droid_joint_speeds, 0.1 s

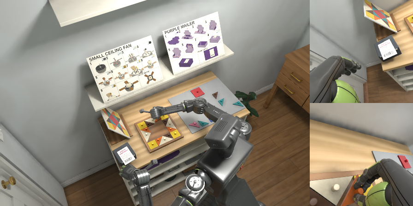R joints 83 6 -87 62 49 -104 112, 600 -79 885, 0 -1 -100, 51 -86 0, 6, tips 15 36 124, 24 56 125, 6 58 125, -10 41 58, -22 41 52. L joints 88 99 -44 125 100 -93 29, 310 399 1124, -1 -1 -100, -100 0 1, 96, tips 15 12 123, 21 -106 124, 4 -106 125, -13 -107 122, -28 -104 102. Torso joints 372. Base. Camera -173 638 2400, 46 -41 -79, -72 -70 -5

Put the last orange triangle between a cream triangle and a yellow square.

[-0.12, 0.00, -0.02, -0.03, -0.08, 0.10, 0.09, 1.00, 0.000, 0.000, 0.000, 0.000, 0.000, 0.000, 0.000, 0.000, 0.000, 0.000, 0.000, 0.000, 0.000, 0.000, 0.000, 0.00, 0.00, 0.00, 0.00, 0.00, 0.00, 0.00, 0.00, 0.000, 0.000, 0.000, 0.000, 0.000, 0.000, 0.000, 0.000, 0.000, 0.000, 0.000, 0.000, 0.000, 0.000, 0.000, 0.000, 0.000, 0.000, 0.00]
